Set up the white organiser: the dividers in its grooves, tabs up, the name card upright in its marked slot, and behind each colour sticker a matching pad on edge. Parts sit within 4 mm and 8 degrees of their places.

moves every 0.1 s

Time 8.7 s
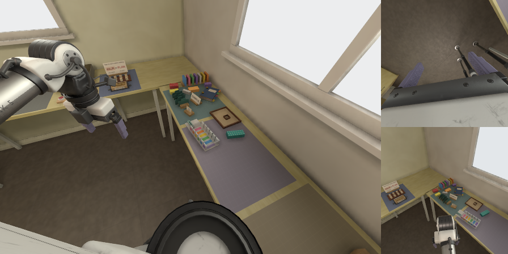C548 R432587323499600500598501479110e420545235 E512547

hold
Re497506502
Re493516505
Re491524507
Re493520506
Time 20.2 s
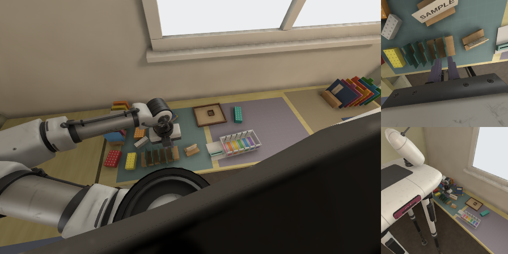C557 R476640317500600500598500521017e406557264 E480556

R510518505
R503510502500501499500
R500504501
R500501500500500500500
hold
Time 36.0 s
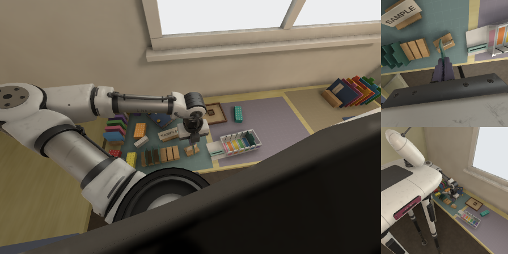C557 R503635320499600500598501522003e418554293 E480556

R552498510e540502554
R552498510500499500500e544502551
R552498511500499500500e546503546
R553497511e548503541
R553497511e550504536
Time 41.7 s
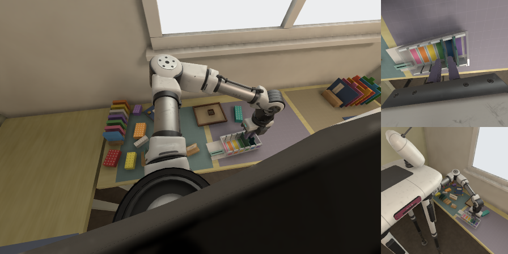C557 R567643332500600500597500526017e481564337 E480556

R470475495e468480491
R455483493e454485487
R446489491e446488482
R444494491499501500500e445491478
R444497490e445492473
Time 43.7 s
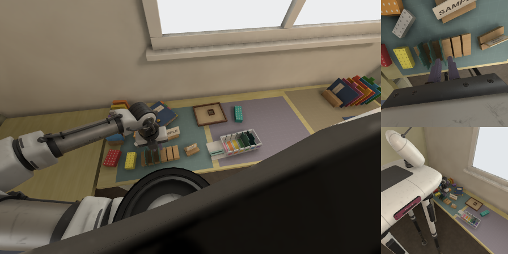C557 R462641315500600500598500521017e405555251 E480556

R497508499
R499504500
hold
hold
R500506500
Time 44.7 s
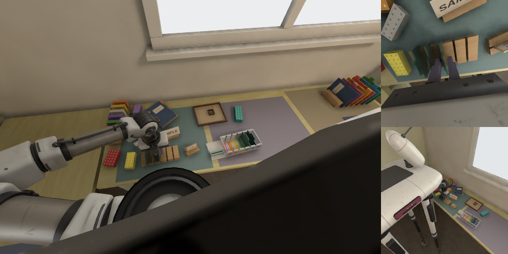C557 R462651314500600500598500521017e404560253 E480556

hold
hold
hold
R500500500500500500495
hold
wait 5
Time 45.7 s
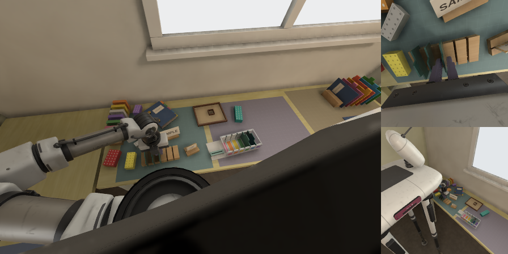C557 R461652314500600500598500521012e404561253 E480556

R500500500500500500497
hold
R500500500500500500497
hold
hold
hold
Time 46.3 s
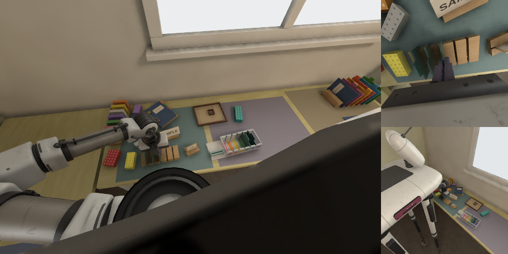C557 R461652314500600500598500521003e404561253 E480556

R500500500500500500497
hold
hold
R500492500500500500504
R501483500
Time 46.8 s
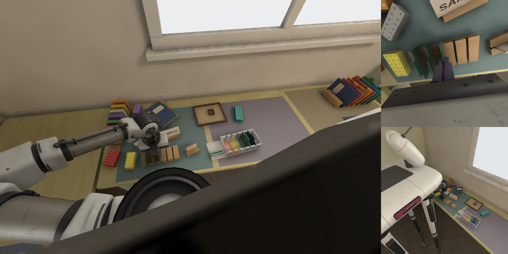C557 R462651314500600500598500521003e404561253 E480556

R502474500
R506470501
R521473504e505483516
R537479506e507486536
R548486508499500500500
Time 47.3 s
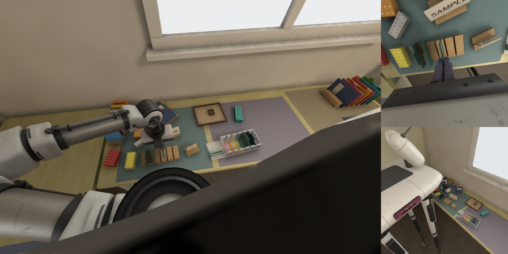C557 R468639316500600501598500521003e406553259 E480556

R552491509
R553494509500499500500
R553496508e525499563
R553497508500499500500e529497561
R553497509e535499559
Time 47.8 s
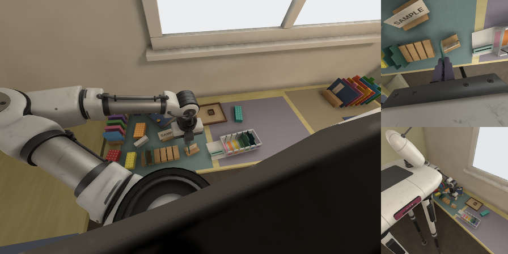C557 R495635320499600500597501522003e417552291 E480556

R554498509500499499500e538500555
R554498509
R553498509500499500500
R553498509
R553498509e549500537
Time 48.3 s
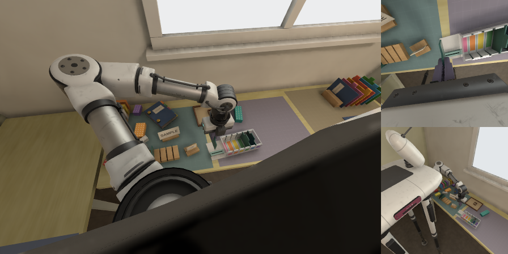C557 R527633325499600500597501524003e440553318 E480556

R553498509500499500500
R553500509
R553503508
R548508508e547508520
R541512507e541506514
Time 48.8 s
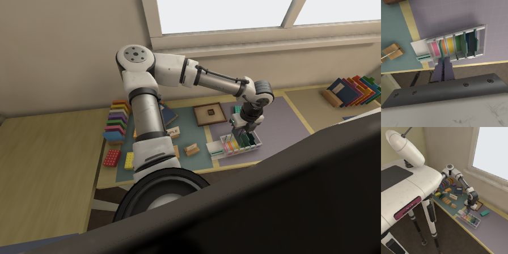C557 R552633329499600499597501525003e467556332 E480556

R526513505501499499500e527509509
R513512502e513510505
R504508501e504505502
R501505500
hold
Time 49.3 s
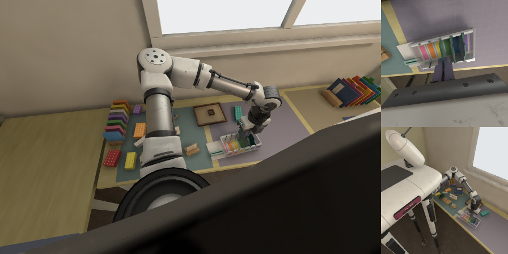C557 R562639331500600500597500526003e475559335 E480556

hold
hold
R499501500
R498503500
R498505500
R499506500
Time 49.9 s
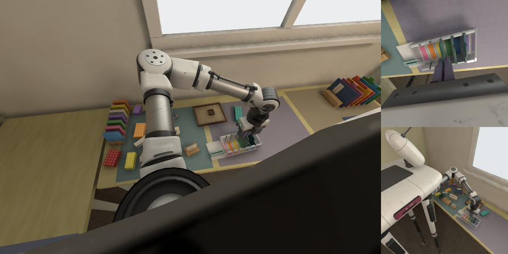C557 R561641331500600500597500526003e474560335 E480556

R500506500
R500506500
R500506500
R500506500
R501506500
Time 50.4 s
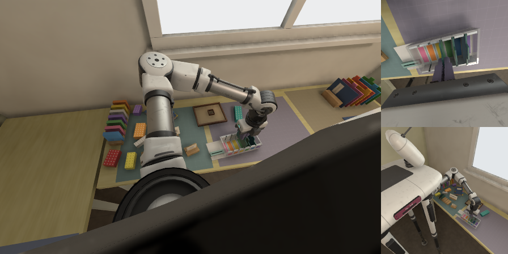C557 R561644331500600500597500526003e475562336 E480556

R500506500
R500506500
R500506499
R500505499
R500505500
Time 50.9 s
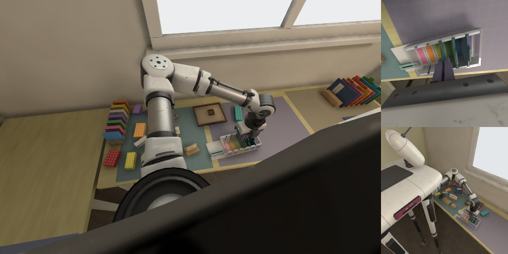C557 R561647331500600500597500526003e475564336 E480556

R500506500
R500506500e503499500
R500506500e503499500
R500506500
R500506500
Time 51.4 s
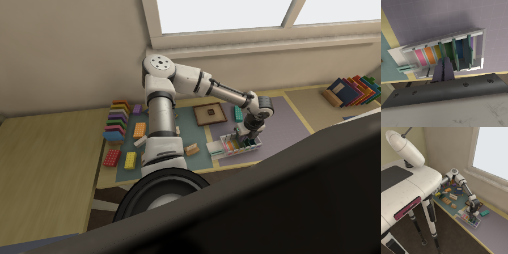C557 R561650331500600500597500526003e476564336 E480556

R500506500
R500506500
R500504500
R500502500
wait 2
R500501500500501500514
hold
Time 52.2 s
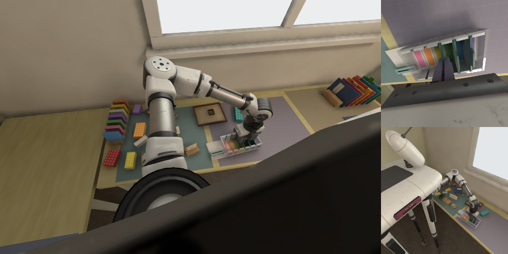C557 R561652331500600501597500526003e476565336 E480556

hold
hold
hold
hold
R500496500
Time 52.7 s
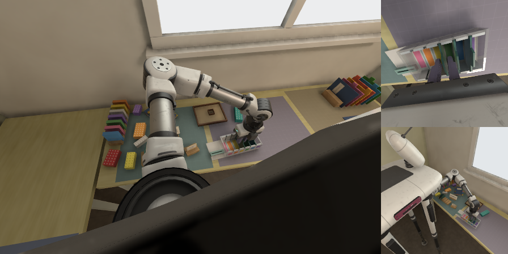C557 R561652331500600501597500525017e476565336 E480556

R500489500
R499480500
R498472500
R488470499e485482494
R472475496e471480489
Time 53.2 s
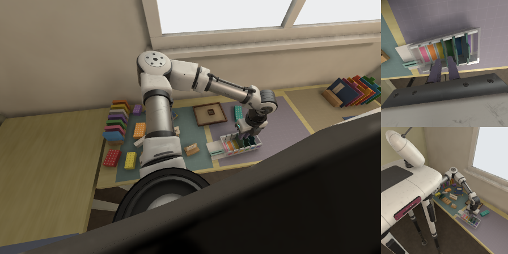C557 R559642331500600501597500525017e473560335 E480556

R459483493e459484484
R452490492e453490480
R449494492e451492476
R448497491499501500500e451493472
R448498490e451493467
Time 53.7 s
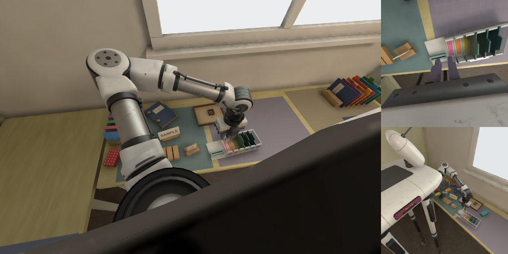C557 R535636327500600500597500525017e448554324 E480556

R448499491e452494463
R448499492e454495459
R448500491500501500500e455496454
R448500491e459496450
R448500491
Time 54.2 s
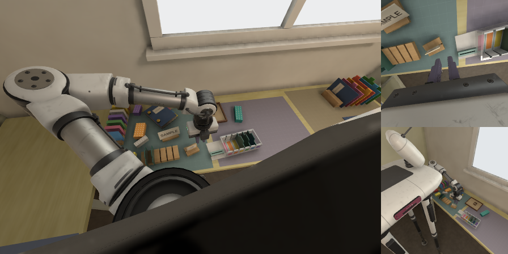C557 R507636322500600500597500523017e423551300 E480556

R448500491500501501500
R448499492
R448499492e477496439
R448500492500500500500e482495437
R449502491500501500500
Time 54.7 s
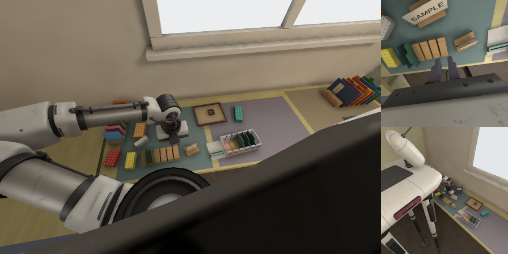C557 R479636317500600500598500522017e408550268 E480556

R449504491
R451508492
R456512493e498504460
R468514495e499504475
R482514497e499505489
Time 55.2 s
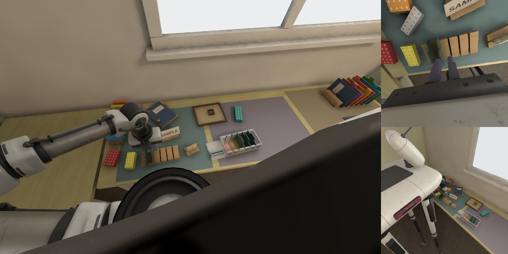C557 R456641313500600500598500521017e406553244 E480556

R494511499
R499506500
R500502501
R500501500
hold
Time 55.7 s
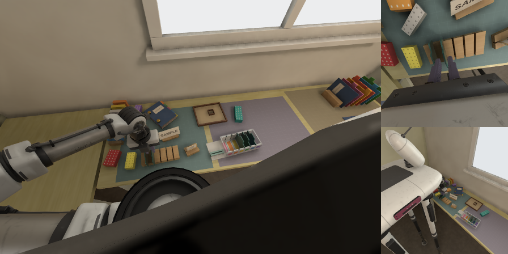C557 R454644313499600500598501521017e405554244 E480556

R500500500
hold
R500503500
R501508500
R501513500
R501516500
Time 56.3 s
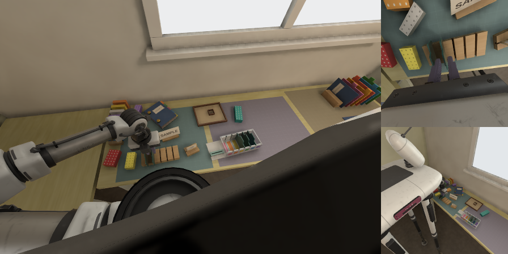C557 R454647313499600500598501521017e405556245 E480556

R500515500
R500511500
R500506500
hold
hold
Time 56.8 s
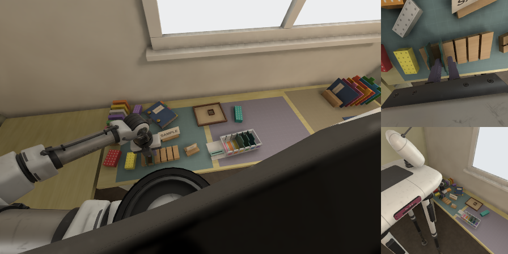C557 R454652313499600500598501521017e404560246 E480556

R500500500500500500495
hold
hold
R500500500500500500495
hold
R500500500500500500497
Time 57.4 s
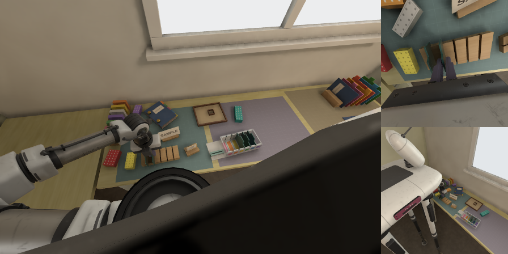C557 R454652313499600500598501521009e404560246 E480556

hold
R500500500500500500497
hold
hold
R500500500500500500504
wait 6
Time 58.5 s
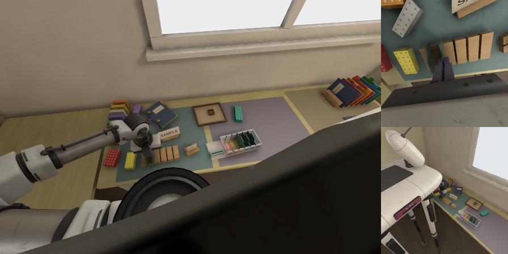C557 R454652313499600500598501521003e404560246 E480556

R500492500
R500483500
R502475500e504482495
R507471501e505480499
R522473504e504484514
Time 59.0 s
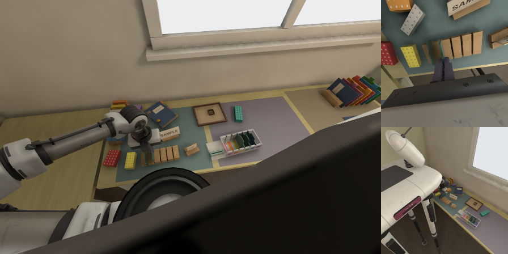C557 R456641313499600500598501522003e405553245 E480556

R538479506e503490531
R548487508e504494546
R552492508e507496555
R553494508500499500500e511498560
R553496508e516499562
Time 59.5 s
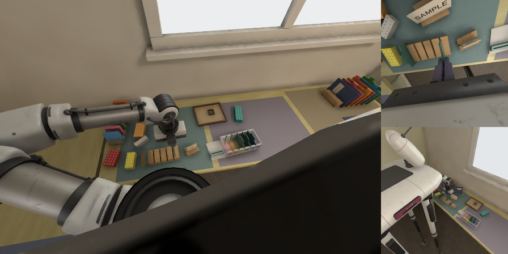C557 R482635317499600500597501522003e409549269 E480556

R553497509500499499500e522500562
R553498509e528500561
R554498509500499500500
R554497509500499500500
R553497508e541502552
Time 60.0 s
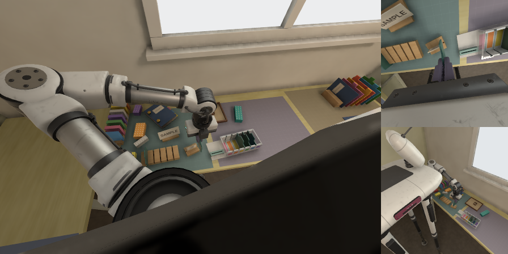C557 R511633322499600500597501524003e425550301 E480556

R552498508e544501547
R553498509500499500500e547502544
R553499509e549503539
R553501509e550504534
R552503509e549505529
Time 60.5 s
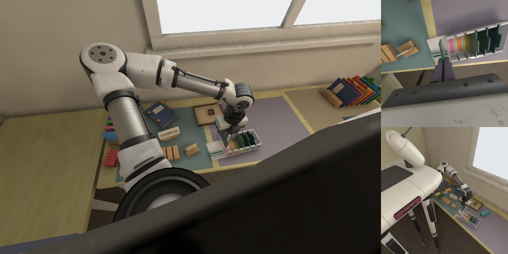C557 R539633327499600500597501525003e450551324 E480556

R548507508501499499500e547507524
R541511506
R527513504
R513513502500500500500
R504508501
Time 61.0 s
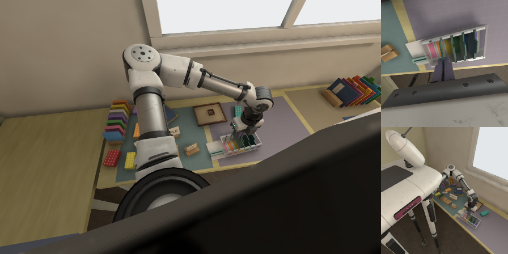C557 R555639329499600500597501526003e468555333 E480556

R501504500
hold
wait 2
R499501500
R499503500
R499505500
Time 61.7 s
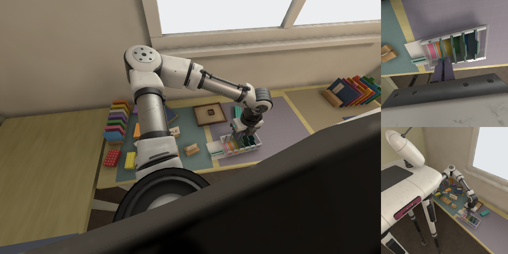C557 R554640329499600500597500526003e468556333 E480556

R499506500
R500506500
R500506500
R500506500
R500506500
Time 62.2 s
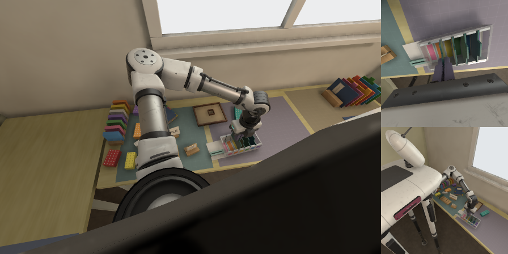C557 R554643329499600500597501526003e469558333 E480556

R500506500
R500506500
R500505500
R500505500
R500506500e502501501
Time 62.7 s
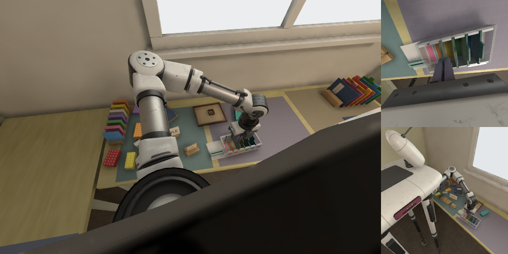C557 R554646329499600500597500526003e469560334 E480556

R500506500e502501501
R500506500e501502501
R500506500e501502500
R500506500
R500506500
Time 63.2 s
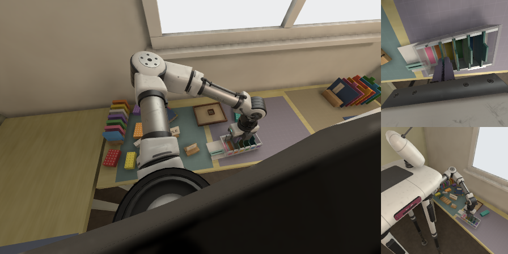C557 R554649329499600500597500526003e470561334 E480556

R500505500
R500506500
R500506500
R500505500
hold
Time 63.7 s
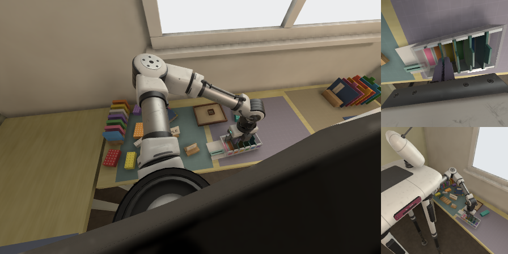C557 R554651329499600500597501526003e470562335 E480556

hold
R500500500
hold
hold
hold
R500500500500500500514
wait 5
R500498500
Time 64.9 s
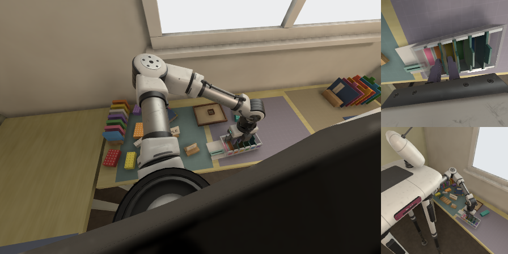C557 R554651329499600500597501526017e470562335 E480556

R500492500
R499484500
R498475500
R491470499e487481492
R476474496e473480487
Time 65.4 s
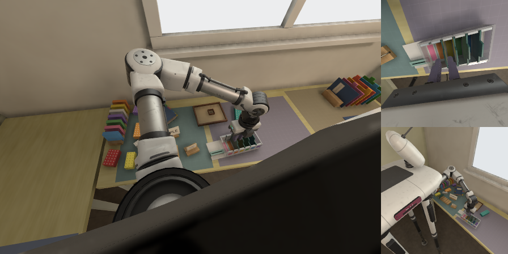C557 R553641329500600500597500526017e467557333 E480556

R461481494e460484481
R452488492e451487475
R449493491500501500500e450491471
R449496491e450493467
R449498492499501500500e452494463
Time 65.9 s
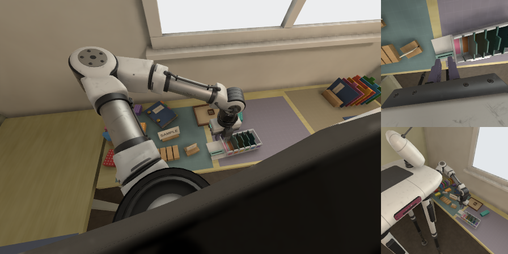C557 R528636325500600501597500525017e443551319 E480556

R448499491499501500500e454495458
R448499491e454496453
R448500491500501500500e458497449
R448500491e462497445
R448499492e467497442
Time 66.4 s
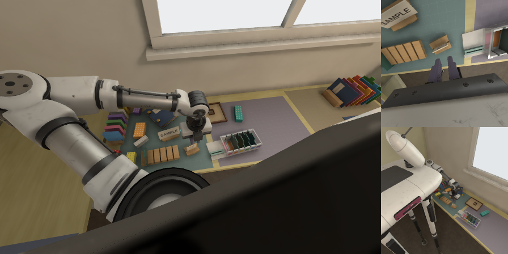C557 R501635320500600500597500523017e419549293 E480556

R448499492e471498439
R448500492500501500500e477498438
R448500492e483497438
R448500491500501501500
R448501491
